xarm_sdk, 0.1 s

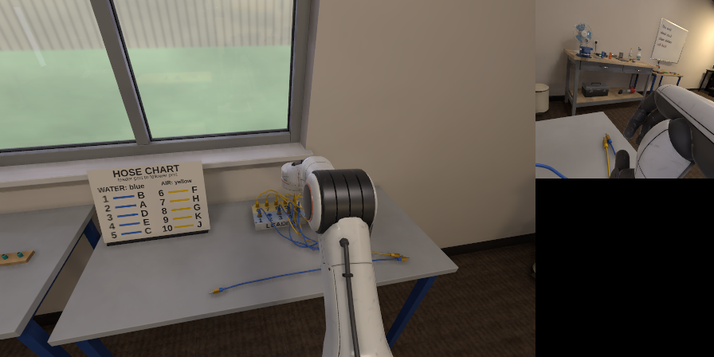R 618 -298 167, 8 -53 -85, -71 -63 32, 10, tips 24 44 154, 25 89 156, 9 62 105, -14 57 94, -31 55 85. Base. Camera 30 140 774, 82 -15 -56, -18 -98 0
arm.set_servo_cartesian([618.3, -298.0, 166.6, 159.1, -24.8, -39.2])
arm.set_gripper_position(64)
arm.move_thumb(24.1, 44.0, 154.3)
arm.move_index(24.9, 89.3, 156.3)
arm.move_middle(8.9, 61.6, 105.2)
arm.move_ring(-14.0, 56.7, 94.0)
arm.move_little(-30.6, 55.1, 85.0)
base.move(0.0, 0.0, 0.0)

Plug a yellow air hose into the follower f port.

arm.set_servo_cartesian([608.4, -315.5, 159.8, 162.1, -27.2, -49.0])
arm.set_gripper_position(63)
arm.move_thumb(24.2, 44.0, 154.3)
arm.move_index(24.1, 88.8, 155.9)
arm.move_middle(8.7, 62.0, 105.1)
arm.move_ring(-14.0, 56.7, 94.2)
arm.move_little(-30.3, 55.1, 85.1)
base.move(0.1, 0.0, 0.0)
